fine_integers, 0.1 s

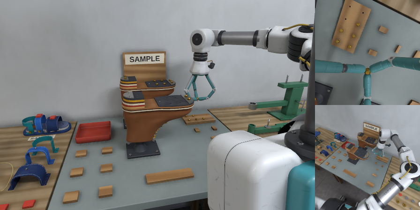R 678 -224 133, 1 0 -100, -97 25 -1, 9, tips 0 -11 167, 10 5 167, -9 5 168. Base. Camera -76 247 485, 87 -32 -38, -34 -94 0
67802,-22359,13330,-19250,24814,-109,859,0,-1072,16669,958,508,16694,-924,504,16755,0,0,0

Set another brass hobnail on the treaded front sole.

65620,-17353,17406,-19271,24826,-20,0,0,-913,16588,716,445,16606,-662,347,16617,1,2,-1
